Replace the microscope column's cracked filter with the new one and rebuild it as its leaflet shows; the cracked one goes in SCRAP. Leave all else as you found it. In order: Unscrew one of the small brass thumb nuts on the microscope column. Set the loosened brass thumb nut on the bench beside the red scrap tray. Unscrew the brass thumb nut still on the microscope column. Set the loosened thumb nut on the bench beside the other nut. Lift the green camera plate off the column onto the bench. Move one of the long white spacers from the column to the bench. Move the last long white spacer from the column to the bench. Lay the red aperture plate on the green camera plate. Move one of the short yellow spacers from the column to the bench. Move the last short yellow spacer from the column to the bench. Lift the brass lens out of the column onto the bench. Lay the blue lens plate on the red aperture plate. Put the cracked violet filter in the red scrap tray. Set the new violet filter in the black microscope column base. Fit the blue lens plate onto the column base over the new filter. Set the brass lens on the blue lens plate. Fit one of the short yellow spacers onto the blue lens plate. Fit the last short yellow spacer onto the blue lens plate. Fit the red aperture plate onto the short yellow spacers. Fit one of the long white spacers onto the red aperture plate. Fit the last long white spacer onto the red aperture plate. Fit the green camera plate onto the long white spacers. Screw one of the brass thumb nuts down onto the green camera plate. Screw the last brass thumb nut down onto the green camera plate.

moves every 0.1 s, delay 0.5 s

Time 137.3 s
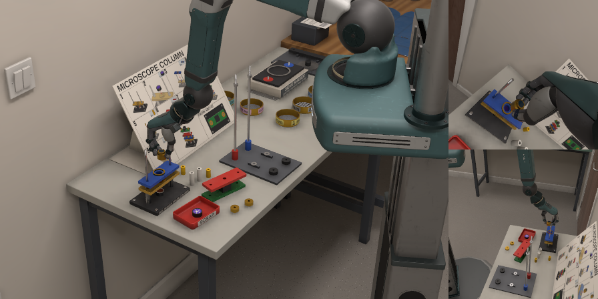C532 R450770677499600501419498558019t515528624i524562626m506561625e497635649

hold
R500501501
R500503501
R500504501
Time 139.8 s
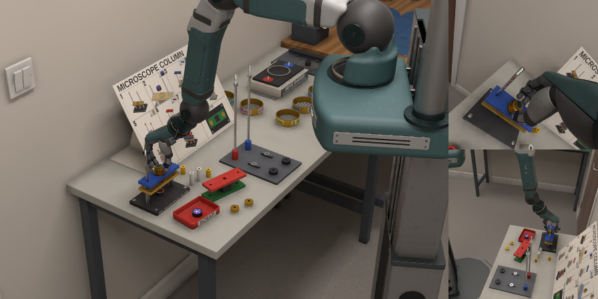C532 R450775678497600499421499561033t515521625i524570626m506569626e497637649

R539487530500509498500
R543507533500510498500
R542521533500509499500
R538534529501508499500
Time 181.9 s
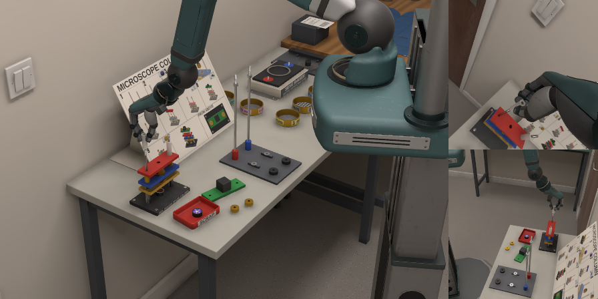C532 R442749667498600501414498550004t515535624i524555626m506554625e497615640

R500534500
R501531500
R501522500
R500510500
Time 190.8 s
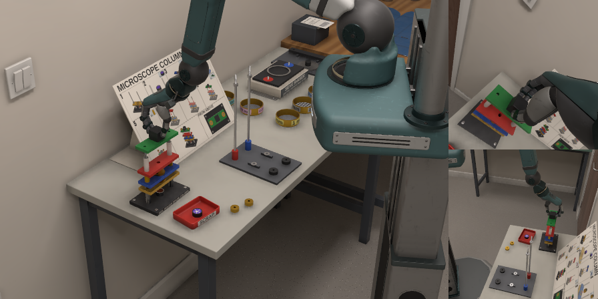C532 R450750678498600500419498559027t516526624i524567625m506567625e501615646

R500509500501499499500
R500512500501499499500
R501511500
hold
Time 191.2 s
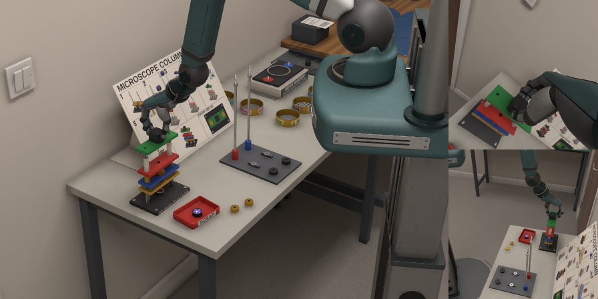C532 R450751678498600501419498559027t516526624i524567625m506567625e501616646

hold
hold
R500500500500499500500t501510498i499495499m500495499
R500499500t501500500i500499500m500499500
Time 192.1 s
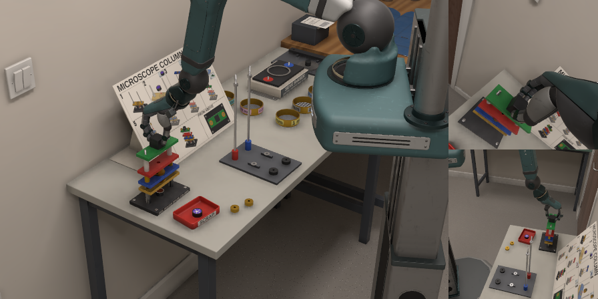C532 R450756678499600502418498557027t516525624i524568626m507568625e499621647

R518472494500501500500t499499500
R531490490500502500500
R542510487499503499500
R546527486499504499500
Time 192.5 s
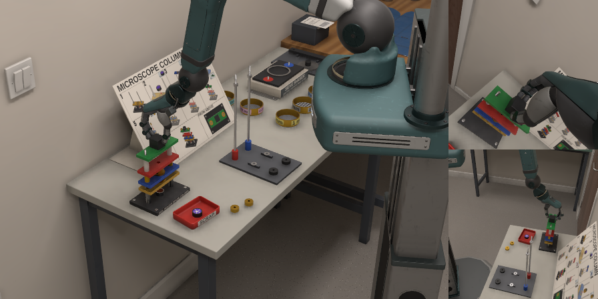C532 R450752678498600502418498558035t516521624i524571626m507572626e501616646

R545534487499504499500
R544536487499504500500
R544536486500504500500
R544537486500505500500
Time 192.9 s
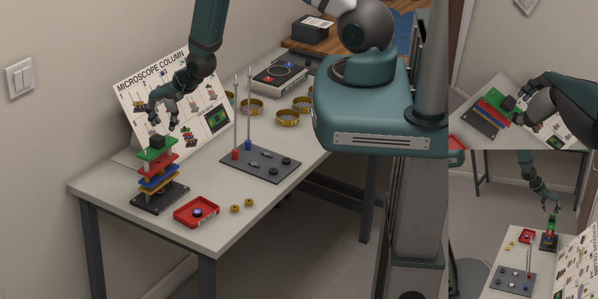C532 R459745675498600502420498559037t515521624i524573626m507573626e504608646

R544538487499505499500
R540541489499505499500
R537544489500505499500
R530548491500504500500
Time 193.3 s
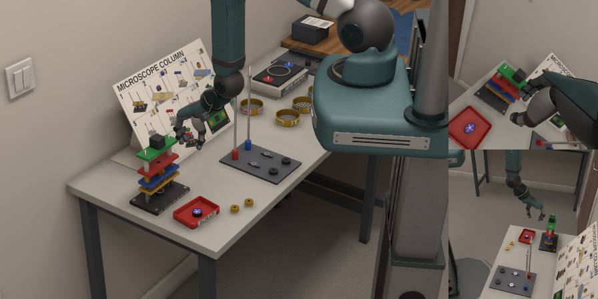C532 R480760668499600501424499565038t515520624i524573626m507573626e504620652

R523550493500504500500
R513544497
R506533499
R501517500
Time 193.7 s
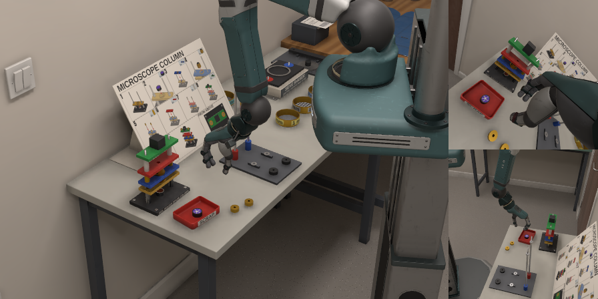C532 R495775663500600500428500569038t515520624i524573626m507573626e505638659

R500506500
hold
hold
hold
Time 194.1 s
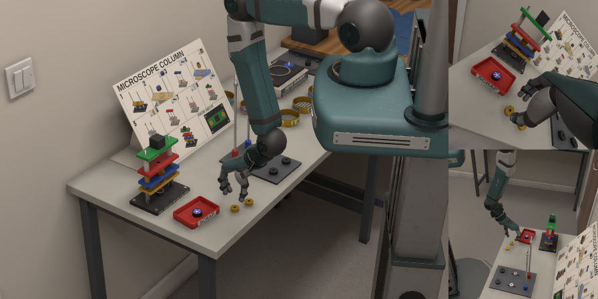C532 R502793661500600500431500572038t515520624i524573626m507573626e508658660

R500504500
R500509501
R500512501
R500511501
R500506500
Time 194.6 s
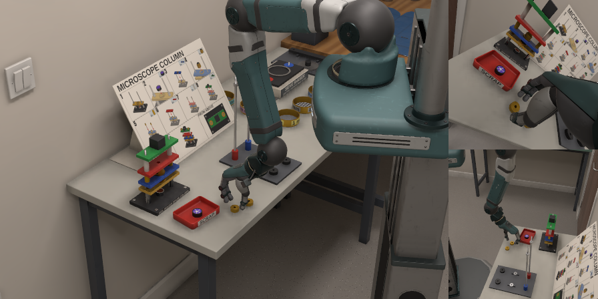C532 R503796661500600500431500572038t515520624i524573626m507573626e508659660

hold
R500500500
hold
Rt500505500i500494500m500494500
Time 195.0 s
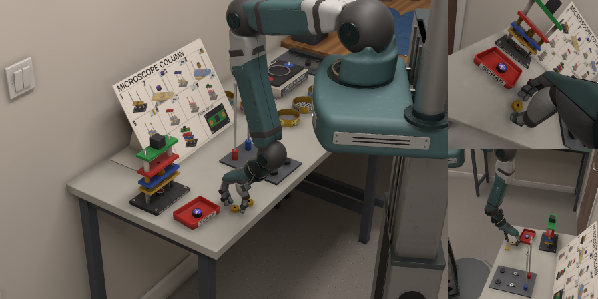C532 R502801661500600500431500572038t515520624i524573626m507573626e509663660

hold
Rt500505500i500494500m500494500
Rt500504500i500494500m500494500
Rt500504500i500494500m500494500
Rt500504500i500494500m500494500
Rt500505500i499493500m500494500
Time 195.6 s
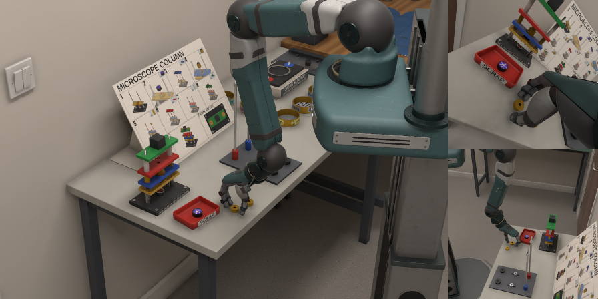C532 R503801661500600500431500572030t515524624i524569626m507569626e509663660

Rt499500500i499499500m500494500
Rt500504499i499497499m500498499
Rt501509498i499496498m499498498
Rt501513496i499494498m499497497
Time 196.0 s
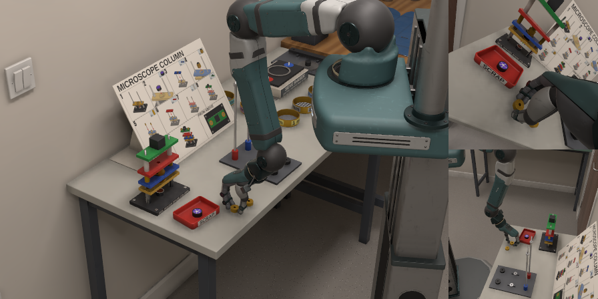C532 R503801661500600500431500572021t515527624i524563626m507563626e509663660

Rt501510497i500495498m500497498
R500498500t501510498i499494499m500496499
R500488500t501510498i499493498m500496499
R498475500
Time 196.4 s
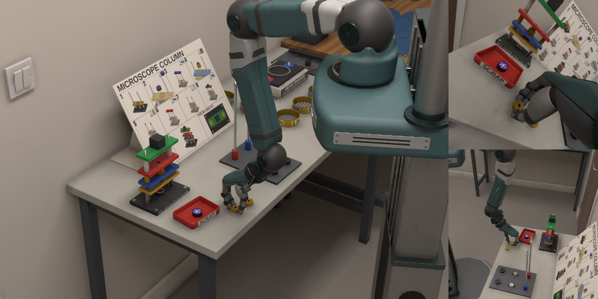C532 R503801661500600500431500572018t515527625i524561626m507559626e509663660

R494460501500499500500
R488449501500497500500t501512497m500495498
R480446502500496500500t501513497i499493498
R473448502500495500500
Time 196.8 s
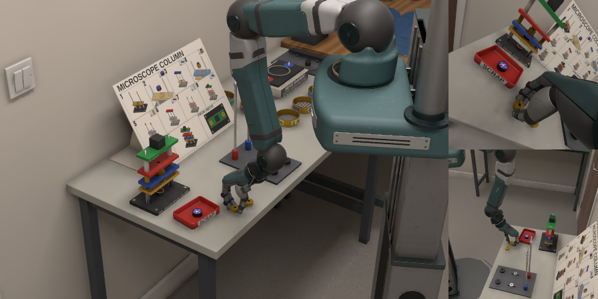C532 R503800661500600500431500572017t515529624i524561626m506560625e509662660

R467452503500494500500
R461456503500493500500
R456461504500493500500
R453465504500493501500
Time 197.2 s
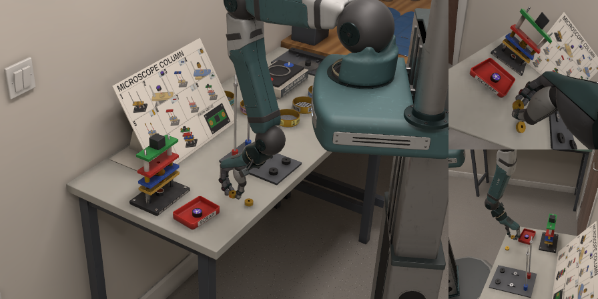C532 R499783661500600500429500571017t515528624i524560626m506559625e505642659

R450468504500494501500
R448471504500494501500
R446474505500494500500
R446478504500494500500
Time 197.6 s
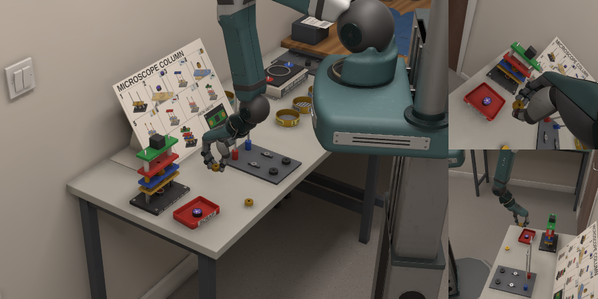C532 R483762663500600501423499563016t515529625i525561626m507559625e503622652

R448487504501495501500
R454498503501496501500
R469512502500497501500
R485519501t502513497
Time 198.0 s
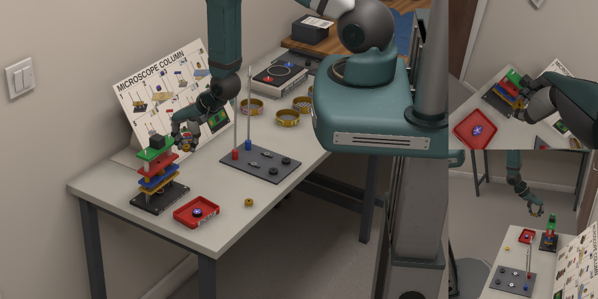C532 R465751665499600501418499557016t515529625i525561626m507559625e501611644

R496516500
hold
hold
hold
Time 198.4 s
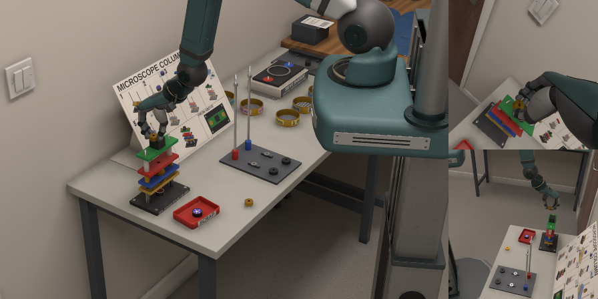C532 R445747667499600501414498551016t515529625i525561626m507559625e498614640

R500501501
R500502501
R500503501
R500504500
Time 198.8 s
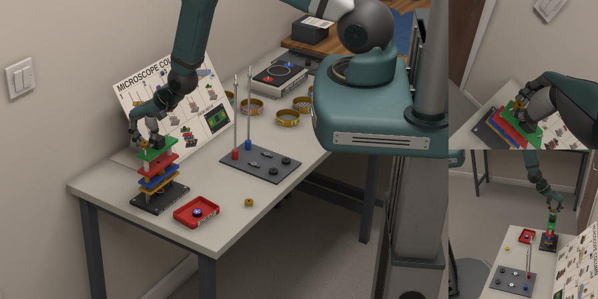C532 R442752667498600501414498551016t515529625i525561626m507559625e496618640

R500505500
R500506500500500500500
R500507501499502500500
R500509501497503500500t502513496i498492497
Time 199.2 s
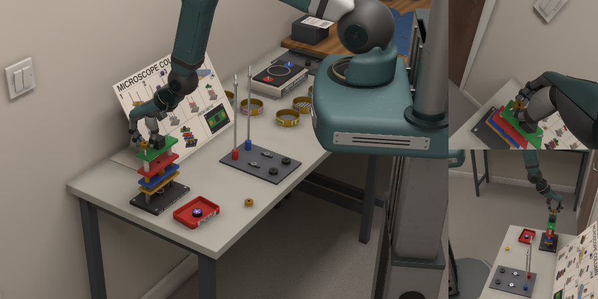C532 R443753668498600501414498551016t515529625i525561626m507559625e496618641

R500506500498503500500
R500502500
hold
hold
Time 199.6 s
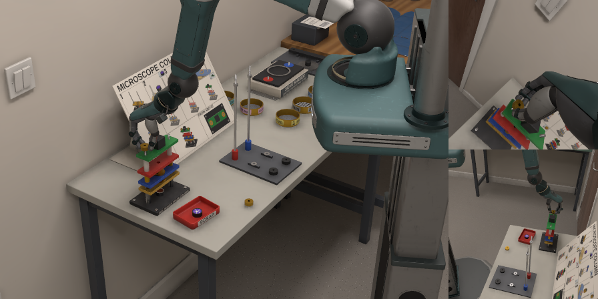C532 R442755668498600501414498551016t515529625i525561626m507559625e495621641

Rt501506499i499496499m500497499
R499499500t500499500i500499500m500499500
R498499501t500498500i500502500m500502500
R496500501500499500500t500496500i500504500m500504500
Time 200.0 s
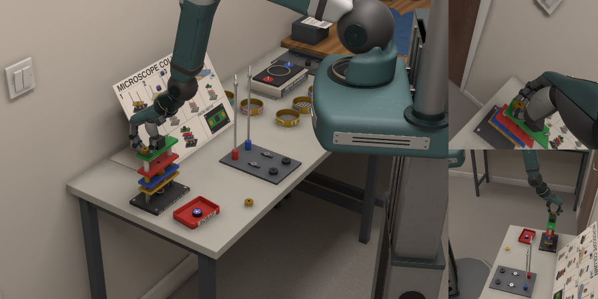C532 R442758668498600498416499554016t515529624i524561626m507560626e495622641

R494500502501498499500t500491499i500512499m500514499
R492501503t501479499i500522500m500523500
R490501503501498499500t501468498i500528500m500529500
R490501504501498499500t501473498
R489500506t500492499
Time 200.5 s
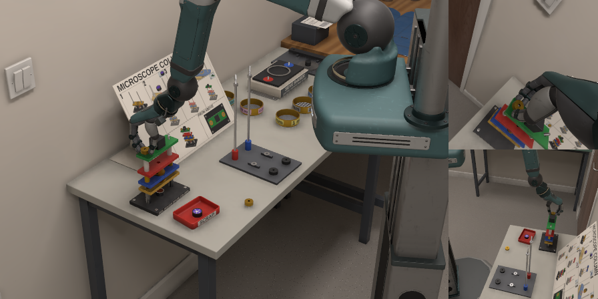C532 R442757668498600499415499553021t515526625i524562626m507561626e495622641

R488500507t500504500
R488500502500499500500t500507501
R489500497500498500500
R488499498t500505501
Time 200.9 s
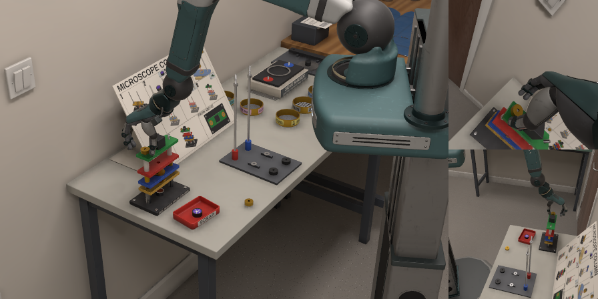C532 R439758669499600500414500551073t515500624i524588626m507587626e494624641

R487500501t500507501
R488500506
R490499510t497510502
R495499513500501500500t494511502
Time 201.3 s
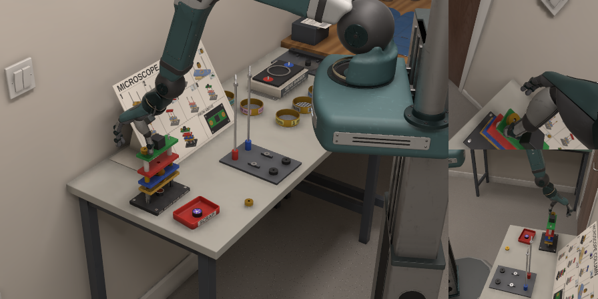C532 R434758670500600500413500549083t515495624i524594626m507594626e494626641

R500500513500502500500t490510501
R506501511t486507500
R510502507501501500500t485502499
R511501501t490497499
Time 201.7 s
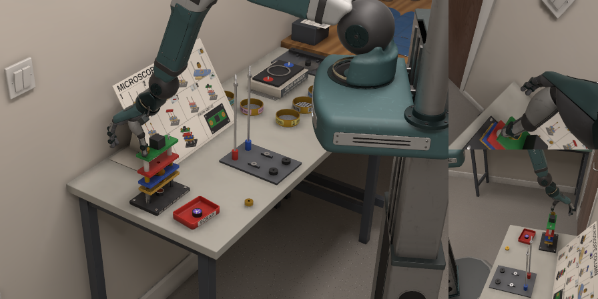C532 R430758671500600500413500549084t521495624i524594626m507594626e493628641

R511500497t499495500
R510500494500500500500t504494500
R507500492t506494500
R503500489500499500500t507494500
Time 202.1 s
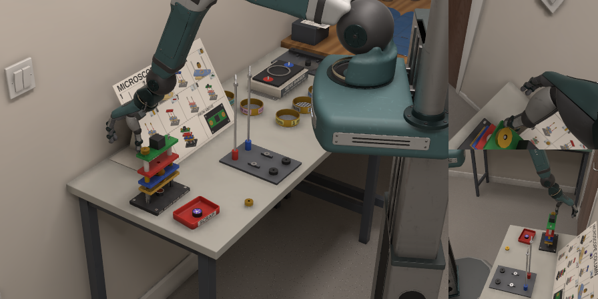C532 R431758677500600500414500552071t515508625i524594626m507594626e494628643

R499500487500498500500t508494499
R493500488500498500500t510496500
R490500492500498500500t510500500
R488500498t508504501
